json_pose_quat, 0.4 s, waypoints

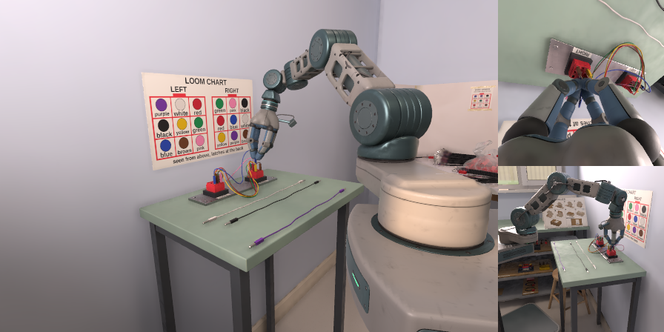R 422 -493 953, 24 19 -95, 76 58 31, 0, tips 0 -8 161, 10 0 160, 0 11 160, -10 0 160. Base. Camera 239 434 1120, 22 -95 -22, -98 -22 -4
{"arm": {"position": [0.422, -0.493, 0.953], "rotation": [0.068, 0.439, 0.885, 0.140], "gripper": 0.000, "thumb": [0.000, -0.008, 0.161], "index": [0.010, 0.000, 0.160], "middle": [0.000, 0.011, 0.160], "ring": [-0.010, 0.000, 0.160]}, "base": [0.000, 0.000, 0.000]}

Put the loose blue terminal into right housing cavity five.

{"arm": {"position": [0.422, -0.491, 0.952], "rotation": [0.069, 0.438, 0.885, 0.140], "thumb": [0.000, 0.004, 0.154], "index": [-0.004, 0.000, 0.152], "middle": [0.000, -0.005, 0.152], "ring": [0.004, 0.000, 0.152]}}
